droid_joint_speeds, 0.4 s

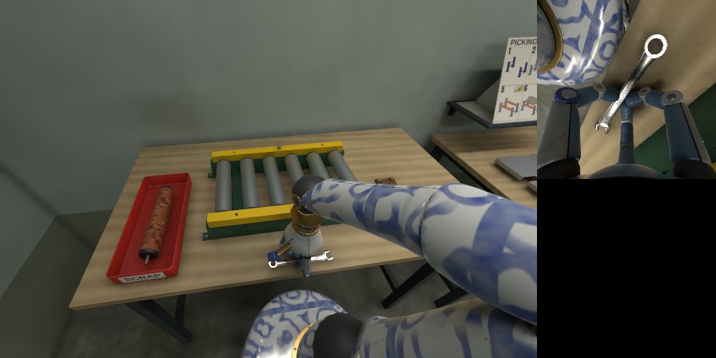R joints -44 -20 -32 144 -13 55 22, 273 20 3, -2 0 -100, 100 -1 -2, 6, tips 0 -19 133, 5 4 132, -6 5 133. Torso joints 350. Base. Camera 21 139 558, 71 -10 -70, -14 -99 0

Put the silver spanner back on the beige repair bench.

[0.00, 0.00, 0.00, 0.00, 0.00, 0.00, 0.00, 0.74, 0.000, -0.031, 0.010, 0.056, 0.032, 0.013, -0.058, 0.031, 0.012, 0.000, 0.000, 0.000, 0.000]
